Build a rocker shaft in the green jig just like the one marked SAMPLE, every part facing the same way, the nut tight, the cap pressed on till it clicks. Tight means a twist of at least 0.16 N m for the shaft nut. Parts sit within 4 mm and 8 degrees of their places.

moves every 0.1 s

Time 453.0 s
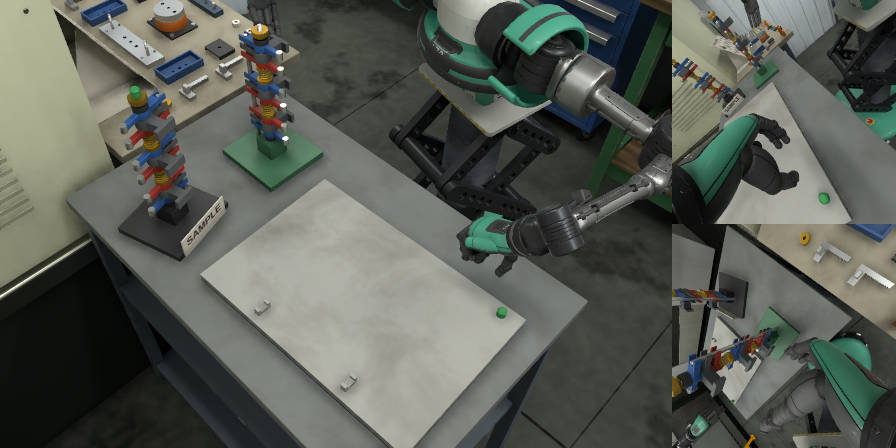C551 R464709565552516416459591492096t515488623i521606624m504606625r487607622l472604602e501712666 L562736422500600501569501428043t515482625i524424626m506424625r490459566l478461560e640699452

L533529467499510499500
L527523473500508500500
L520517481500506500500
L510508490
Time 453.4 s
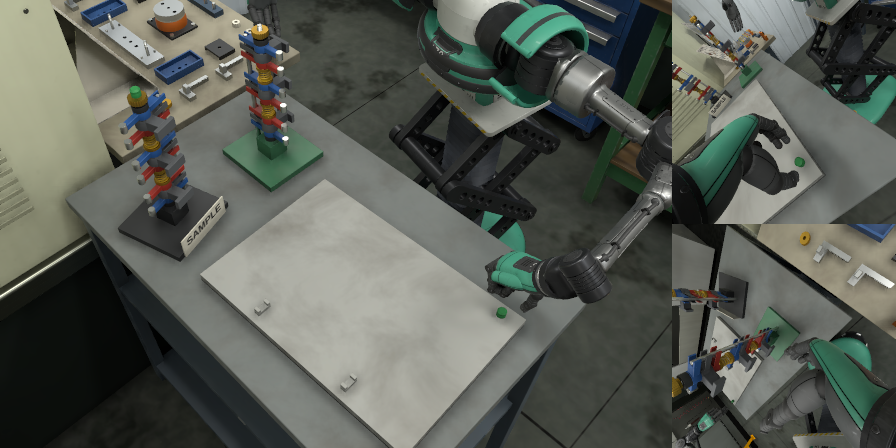C551 R464709565552516416459591492096t515488623i521606624m504606625r487607622l472604602e501712666 L574747410500600501559501420043t515482625i524424626m506424625r490459566l478461560e639699450

hold
hold
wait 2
L500500500
hold
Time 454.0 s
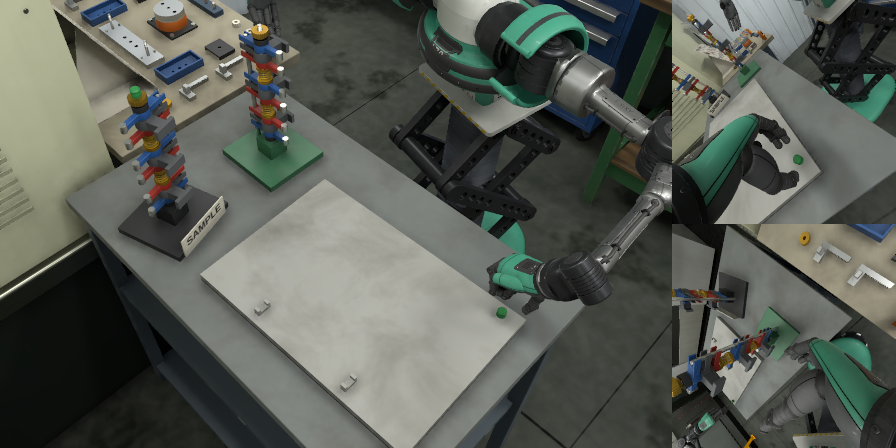C551 R464709565552516416459591492096t515488623i521606624m504606625r487607622l472604602e501712666 L574747410500600500559500419043t515482625i524424626m506424625r490459566l478461560e638699450

hold
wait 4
L495509501t500496500i500504500m500503500
L492518503t501495499i500502500m500502500
L492522504t501485497i499507499m500506499r500500498l501499498
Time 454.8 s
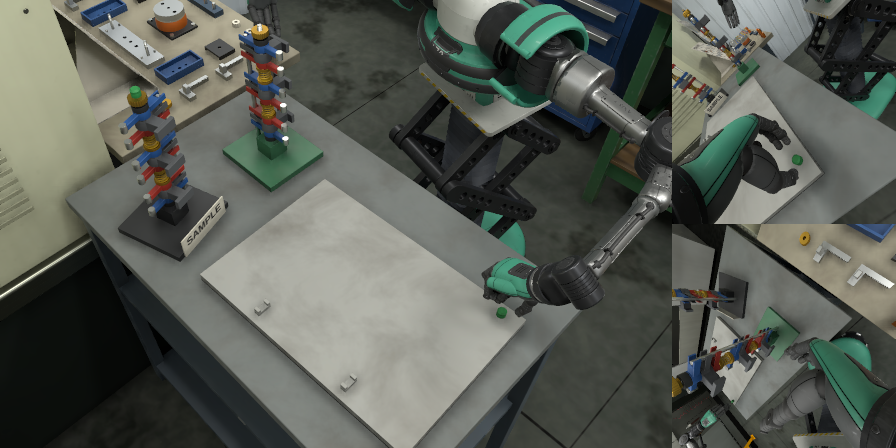C551 R464709565552516416459591492096t515488623i521606624m504606625r487607622l472604602e501712666 L572752410500600501559500419036t515478624i524427626m506427625r490459566l478461560e638699450

L495520503t500498500i500502500m500501500r500501500l501500500
L498518502t501491498i500506499m500505499r500500499l501500499
L500516501t500506501i501499500m501500500r500500501l500500501
L501510500
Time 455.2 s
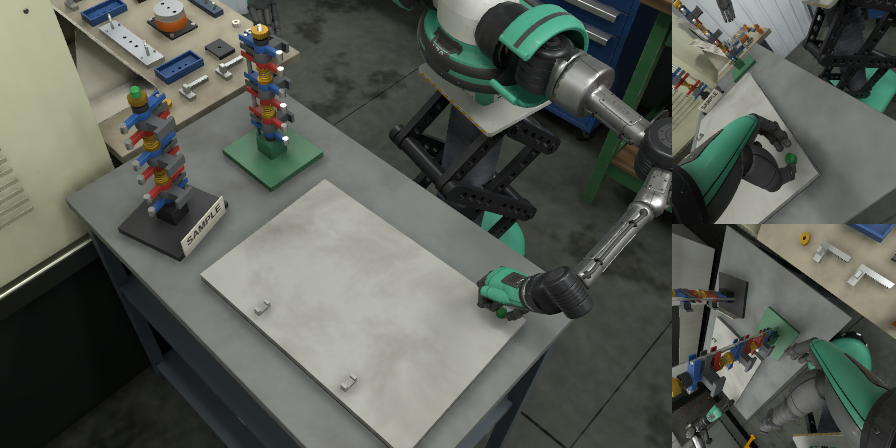C551 R464709565552516416459591492096t515488623i521606624m504606625r487607622l472604602e501712666 L571759411500600501559500419028t516473624i524431625m506430624r490460566l479461559e637699449

Lm500498501
hold
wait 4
Lt500495500i500504500m500505500
hold
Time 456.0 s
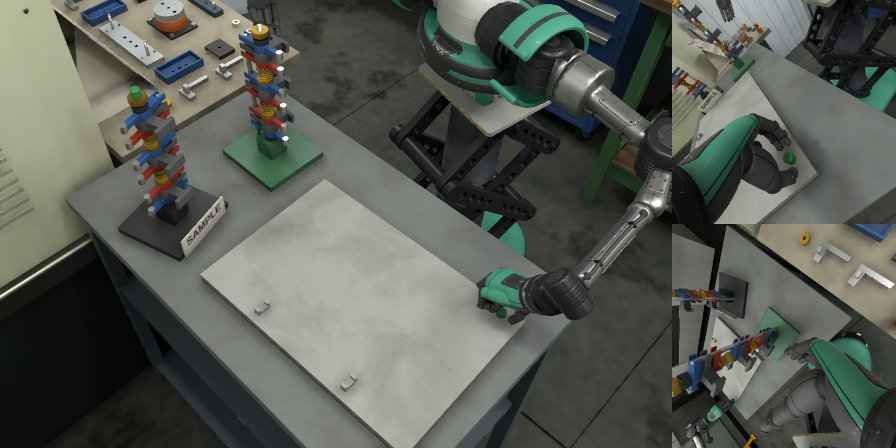C551 R464709565552516416459591492096t515488623i521606624m504606625r487607622l472604602e501712666 L571760411500600500559500419032t515477624i524430625m506429625r490460566l478461560e637699449

Lt500495500i500504500m500505500
Lt500496500i500504500m500505500
Lt500496500i500504500m500505500
Lt500496500i500504500m500505500
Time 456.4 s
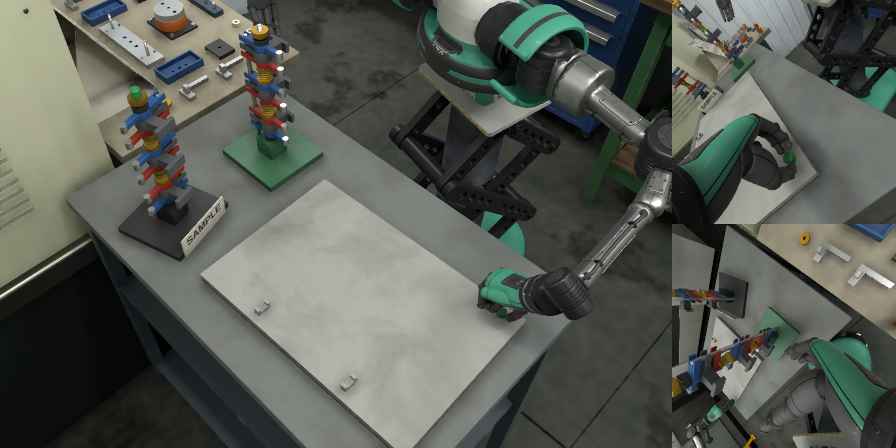C551 R464709565552516416459591492096t515488623i521606624m504606625r487607622l472604602e501712666 L571759411500600500559500419020t515471624i524436625m506437625r490460566l478461560e637699449

Lt500496500i500504500m500505500
Lt500496500i500504500m500505500
Lt499496500i500504500m500505500
Lt499501500i500504500m500500499
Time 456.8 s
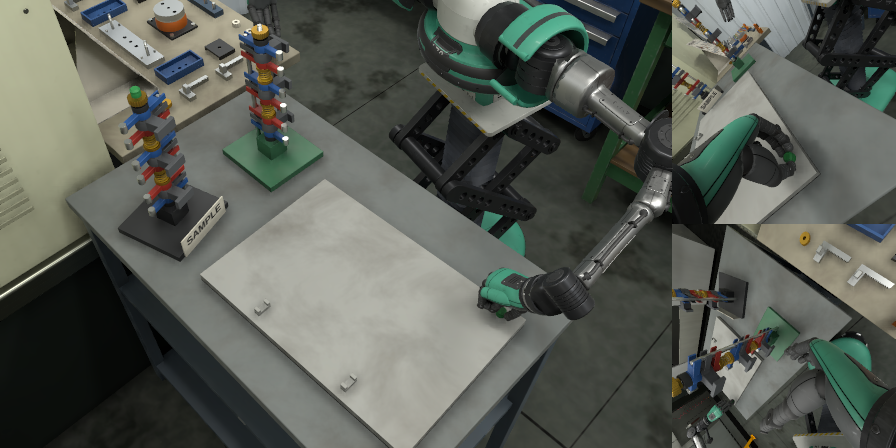C551 R464709565552516416459591492096t515488623i521606624m504606625r487607622l472604602e501712666 L571759411500600500559500419012t516468625i524440625m506441626r490460566l478461560e637699449

Li499505500
Lt500495499i499501500m500504499
Lt501489497i499501499m500506498r500500497l501500498
Lt501492498i500499499m500504499
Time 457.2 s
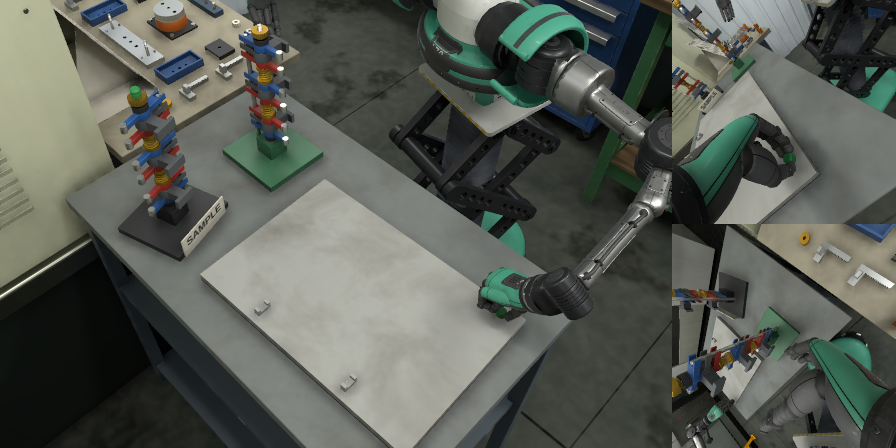C551 R464709565552516416459591492096t515488623i521606624m504606625r487607622l472604602e501712666 L571759411500600500559500419011t515468625i524442626m506442626r490460566l479461559e637699449

Lt501492498i500501499r500500497l501500497
Li499502499m500504498r500500497
Li499503499l500500498
Lm500505498r500500497l500500498
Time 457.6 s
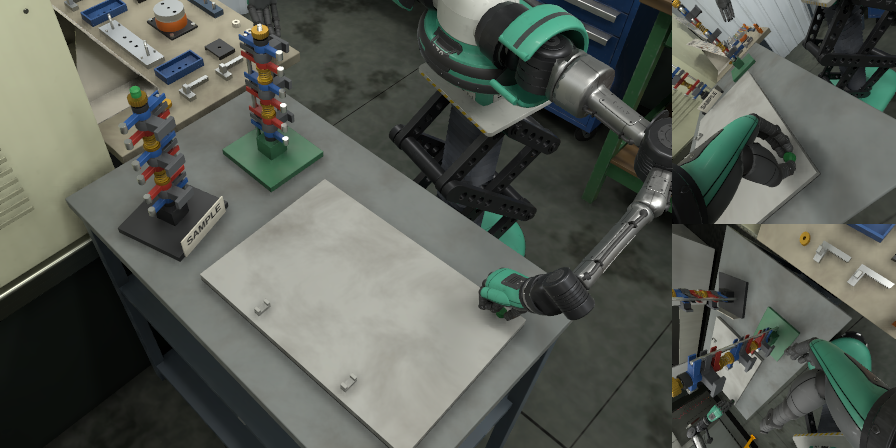C551 R464709565552516416459591492096t515488623i521606624m504606625r487607622l472604602e501712666 L571759411500600500559500419011t516467624i523441625m506442625r490460562l479461556e637699449

Ll500499498
Lr500499498
L500493500
L499481500t499493498r500499498l500499499
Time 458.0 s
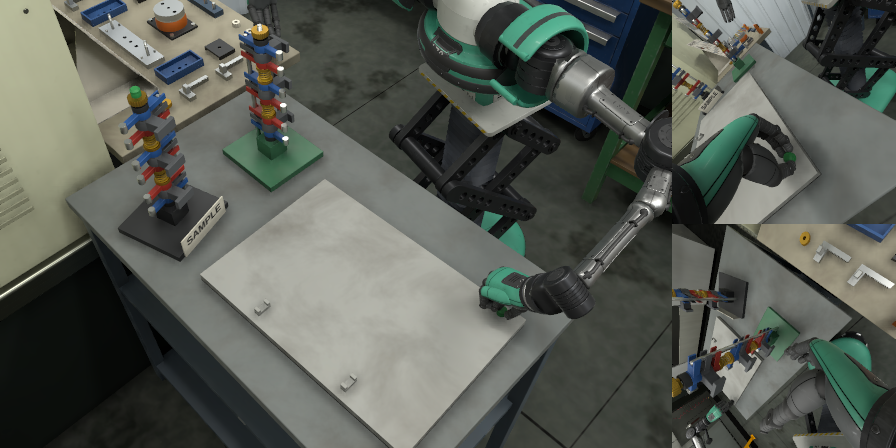C551 R464709565552516416459591492096t515488623i521606624m504606625r487607622l472604602e501712666 L571758411500600500559500419011t516467624i524441625m506442625r490459559l479460554e637699449

L495471504
L488466511500498500500
L478465520500495500500
L470467528500493500500
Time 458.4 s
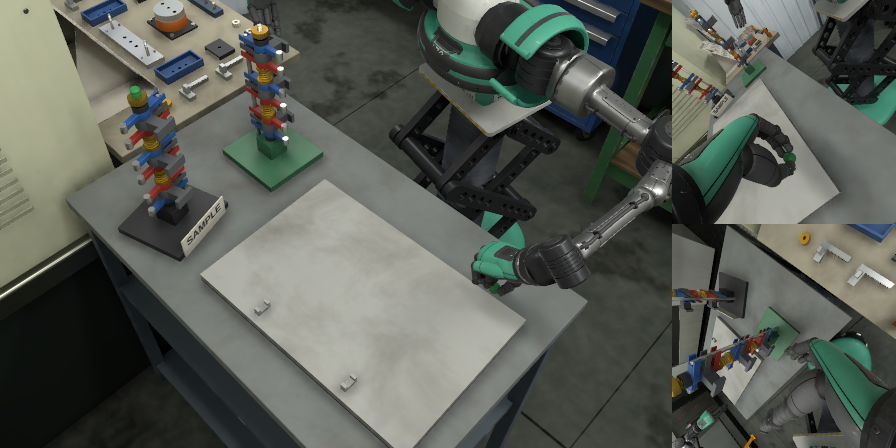C551 R464709565552516416459591492096t515488623i521606624m504606625r487607622l472604602e501712666 L566745415500600500562500421011t515467624i523441625m506442626r490459558l478459553e638698450

L465468533500492500500r500499500
L463469534500491500500t500492498m500506498r500499499l500500499
L463469534501491500500t500491497
L464470534501491500500r500499498l500499498
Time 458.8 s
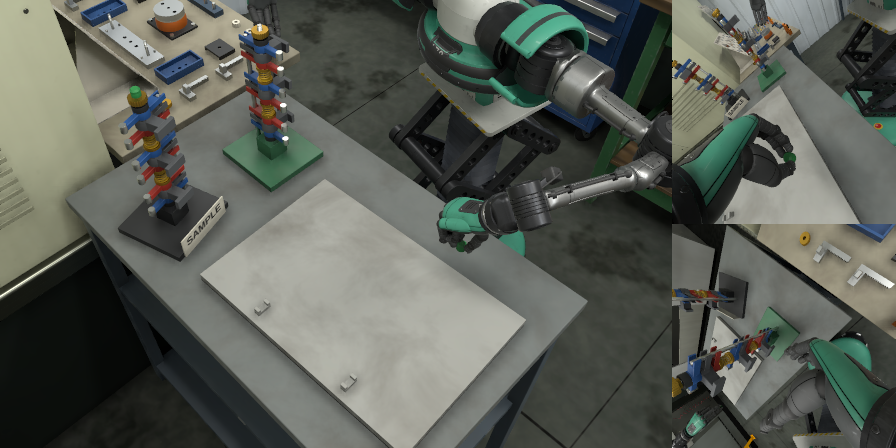C551 R464709565552516416459591492096t515488623i521606624m504606625r487607622l472604602e501712666 L549731431501600500572499431011t515467624i524441625m507441626r490458557l478459552e637698449

L463469534501492501500
L463469533500492501500t500491498m499507497
L464469533500491500500
L464470534500491500500
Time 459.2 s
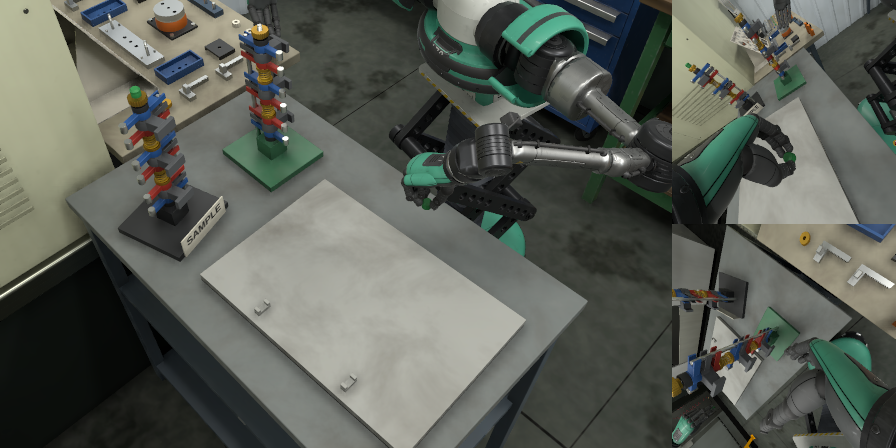C551 R464709565552516416459591492096t515488623i521606624m504606625r487607622l472604602e501712666 L534718445501600500580499440011t515467624i524441625m506442626r490457556l478458551e630696445

L464470534500491501500
Re500501500 L463469534501491501500e469488489
L463469534501491500500
L463469534500492500500
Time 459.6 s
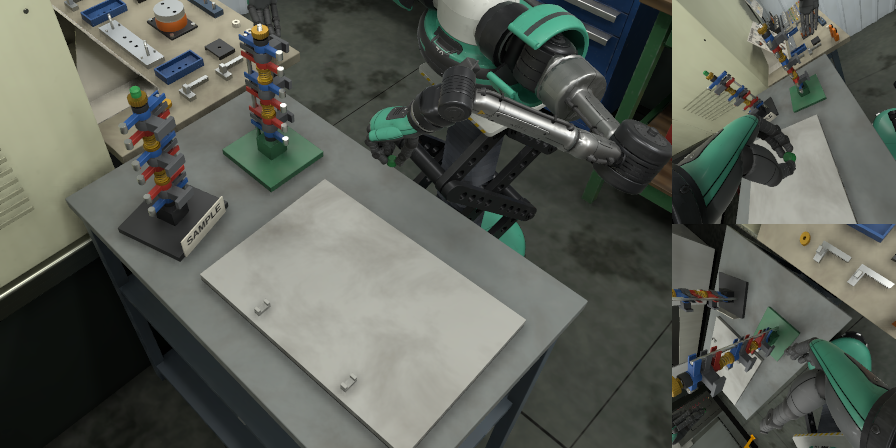C551 R464709565552516416459591492096t515488623i521606624m504606625r487607622l472604602e501712666 L519705459501600500587499450011t515467624i524441625m506442626r490457556l478458551e616691440

L464470534500492501500
L464469534500491501500
L464469534500491501500e459477501
L464469534500491501500e457472506
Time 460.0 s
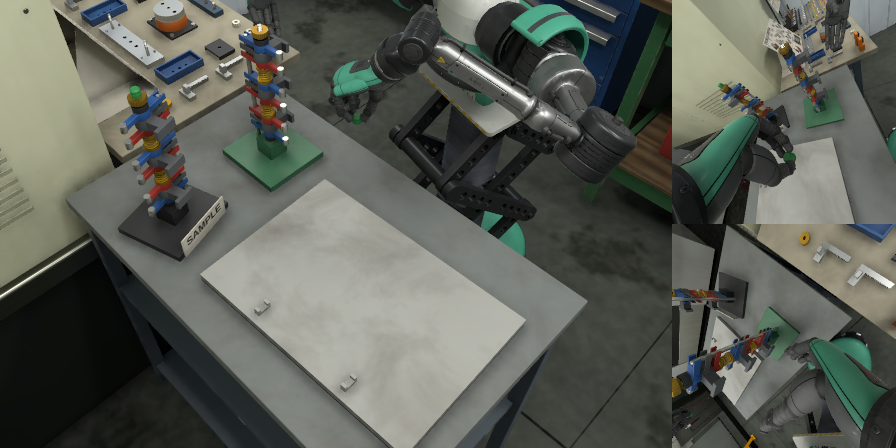C551 R464709565552516416459591492096t515488623i521606624m504606625r487607622l472604602e501712666 L503692473501600500592500462011t516467624i524441625m506442626r490457556l478458551e598683439

L464469534500492500500e457471510
L464469534500492500500
L463470534500492501500
L463473534500492501500
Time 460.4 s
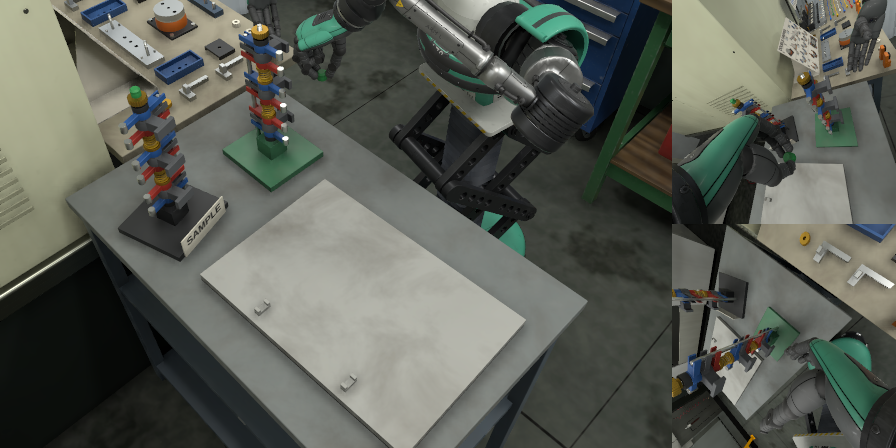C551 R464709565552516416459591492096t515488623i521606624m504606625r487607622l472604602e501712666 L488680488501600501596499473011t516467624i524441625m506442626r490457556l478458551e580671444

L464477535500493501500
L464482536500494501500e464477528
L465488536500496501500e467480529
L465494536500497501500e468486529
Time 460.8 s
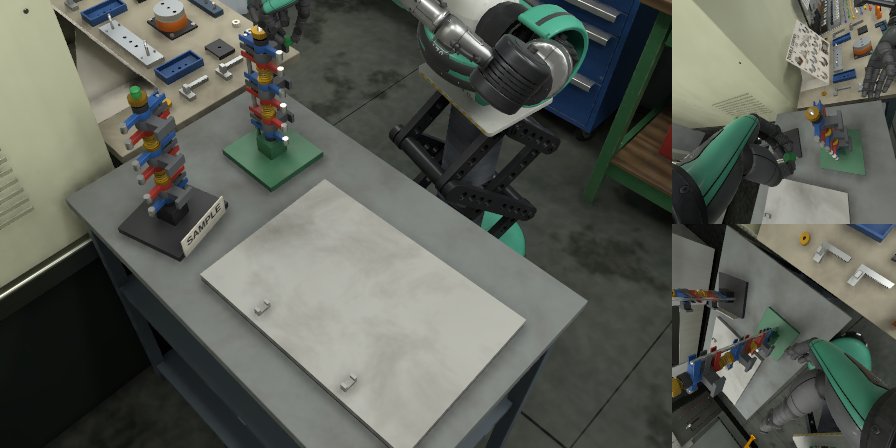C551 R464709565552516416459591492096t515488623i521606624m504606625r487607622l472604602e501712666 L473673503501600501598499480011t516467624i524441625m506442626r490457556l478458551e564662456

L466500535e469491529
L467503535
L471505532
L475504527
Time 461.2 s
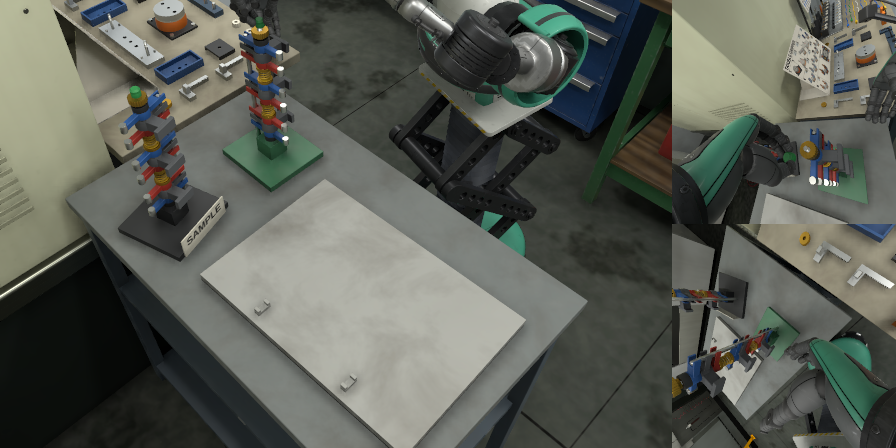C551 R464709565552516416459591492096t515488623i521606624m504606625r487607622l472604602e501712666 L460674517501600501598499481011t516467624i524441625m506442626r490457556l478458551e551659468

L483503518t499492498i500502500
L493501508
hold
hold
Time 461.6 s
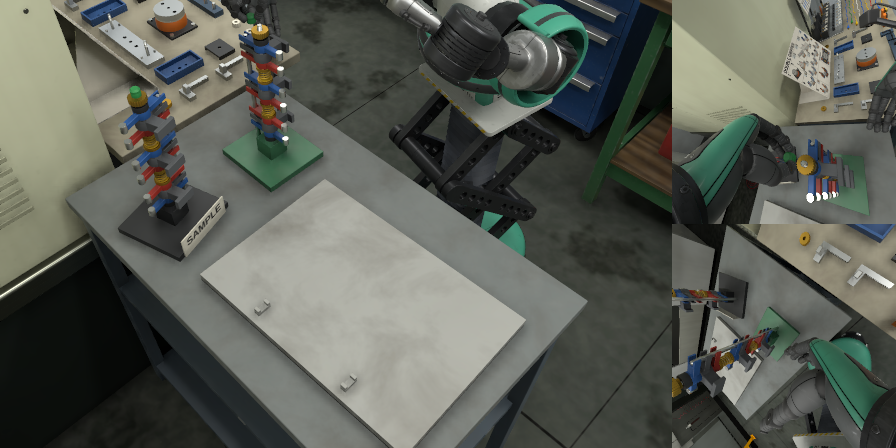C551 R464709565552516416459591492096t515488623i521606624m504606625r487607622l472604602e501712666 L457675520500600501598500481011t515467625i524441626m506442626r490457556l478458551e547659473

hold
L500500500
hold
hold
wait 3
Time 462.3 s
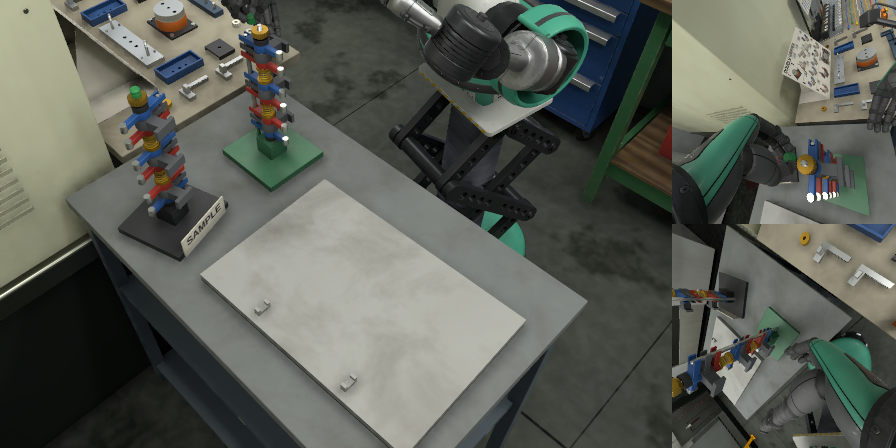C551 R464709565552516416459591492096t515488623i521606624m504606625r487607622l472604602e501712666 L457675520500600501598500481011t515467625i524441626m506442626r490457556l478458551e547659473

L503502502t499490497i499503499m500508496
L507504505t499489497m500509496
L509504506499500500500
L508504505
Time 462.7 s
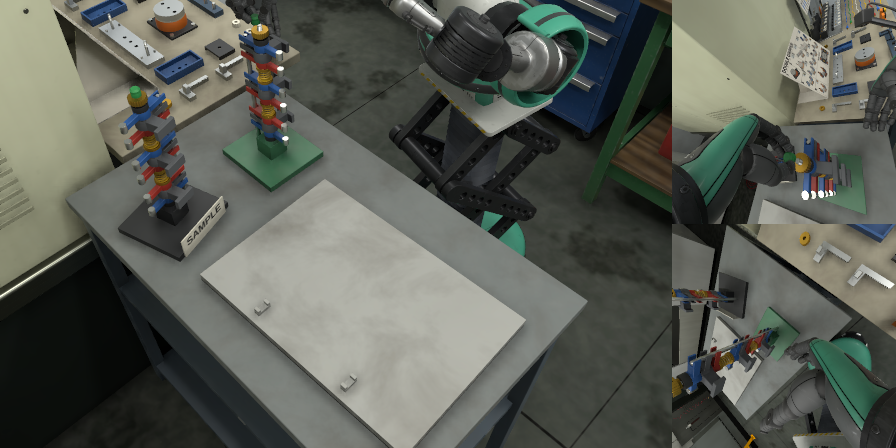C551 R464709565552516416459591492096t515488623i521606624m504606625r487607622l472604602e501712666 L459676522500600500598500481010t515467625i524441625m506442626r490457556l478458551e548659472

L504504503i500503499
L501505501500500500500
L500505500
L500505499
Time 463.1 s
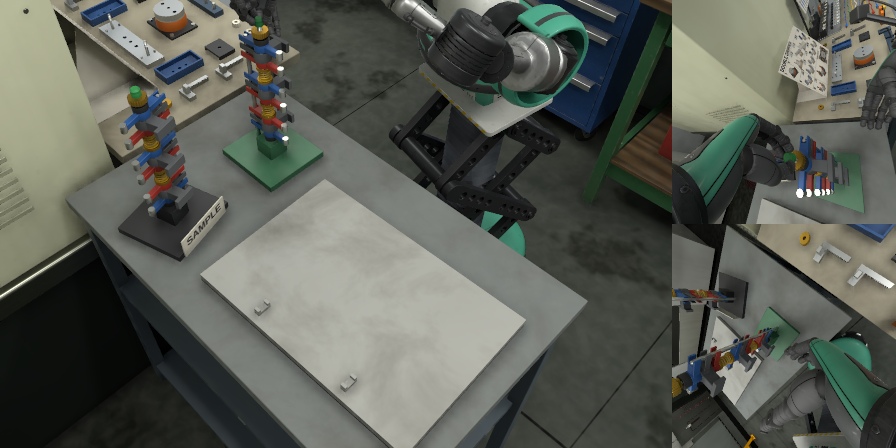C551 R464709565552516416459591492096t515488623i521606624m504606625r487607622l472604602e501712666 L460678522500600500598500481010t515467625i524442625m507442626r490457556l478458551e548660470

L500505498e503499498
L499505497
hold
hold
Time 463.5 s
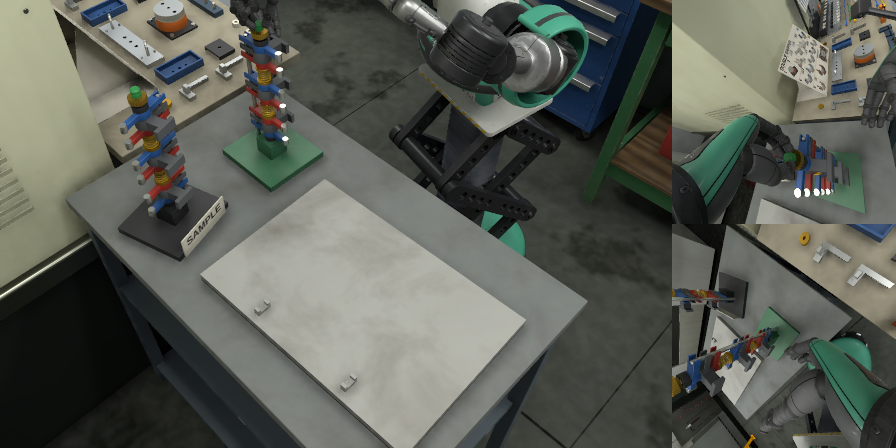C551 R464709565552516416459591492096t515488623i521606624m504606625r487607622l472604602e501713666 L460680522500600500598500481010t515467625i524442625m507442625r490457556l478458551e549660470

hold
Lt501483494i499505498m499511494
Lt501479492i498507497m499513493
L500503500t501478492m499514493
L500504500
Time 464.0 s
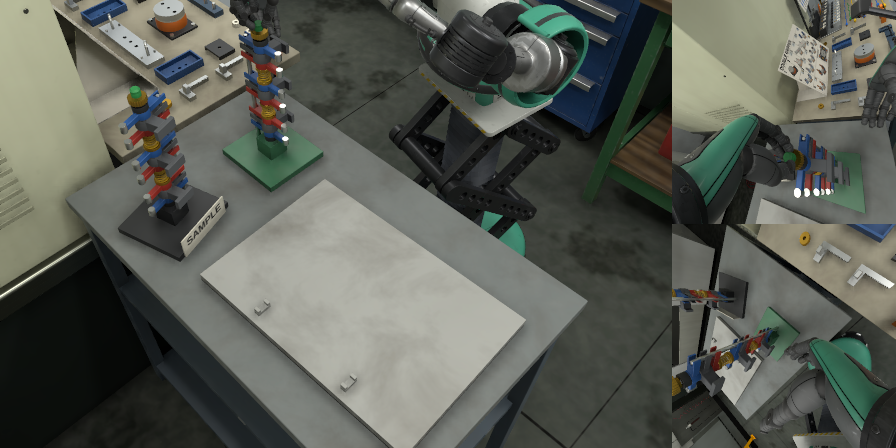C551 R464709565552516416459591492096t515488623i521606624m504606625r487607622l472604602e501713666 L459680521500600500598500481009t515466624i524442625m507443625r490457556l478458551e549660470

L500506500i499507498
L500507500
L500507500
hold
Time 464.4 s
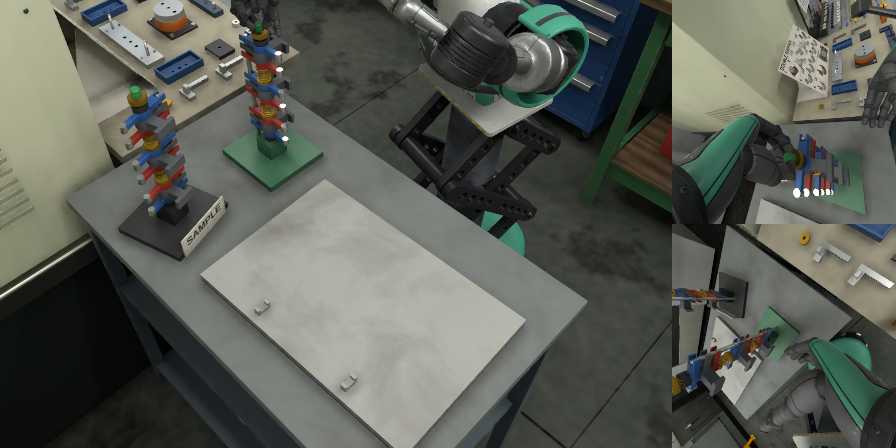C551 R464709565552516416459591492096t515488623i521606624m504606625r487607622l472604602e501713666 L460680522499600500598501481009t516466624i524442625m507443625r490457556l478458551e549660469

hold
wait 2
L499503499t501480493i498506498
L499499499
L499497500
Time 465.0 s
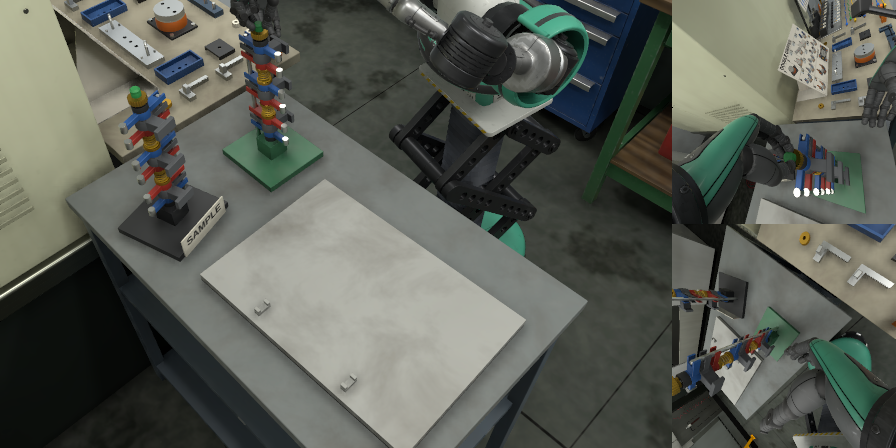C551 R464709565552516416459591492096t515488623i521606624m504606625r487607622l472604602e501713666 L460680521500600500598500481009t516467624i524442625m507442625r490457556l478458551e549660470

L500495500
Lt501481494i499506498
hold
hold
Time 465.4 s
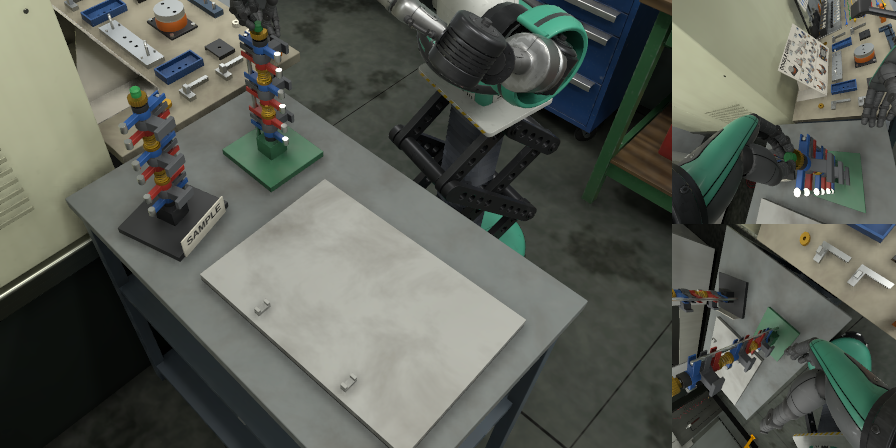C551 R464709565552516416459591492096t515488623i521606624m504606625r487607622l472604602e501713666 L459680521500600500598500481009t516467625i525442625m507442626r490457556l478458551e549660470

hold
hold
L500497500
hold
hold
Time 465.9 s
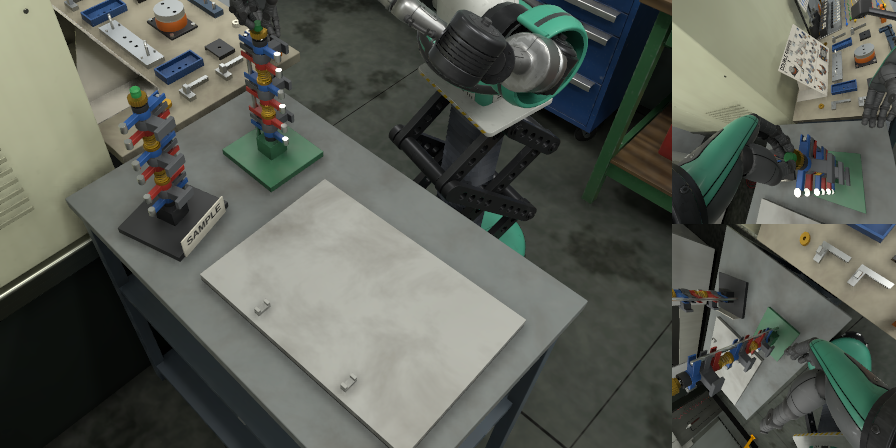C551 R464709565552516416459591492096t515488623i521606624m504606625r487607622l472604602e501713666 L459679521500600500598500481009t516467625i525442625m507443626r490457556l478458551e549660470

L501501500
L501504500
hold
hold
hold
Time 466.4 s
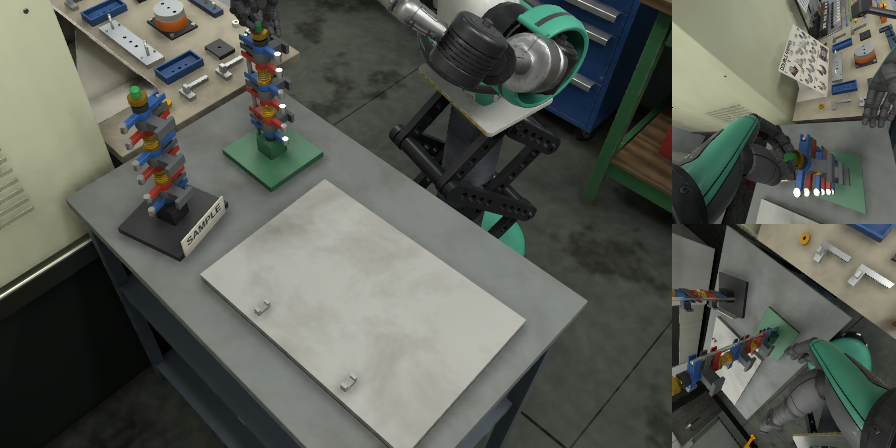C551 R464709565552516416459591492096t515488623i521606624m504606625r487607622l472604602e501713666 L459680521499600500598501481009t516467625i525442625m507443625r490457556l478458551e549660470

Lt500486496i499504499m499510495
Lt500495499i500501500m499504499
Lt500501500i500499500m500499500
Lt500501500i500499500m500498500
L500502500t500502500i500498500m501498500
Lt500502500i500497500m500498500
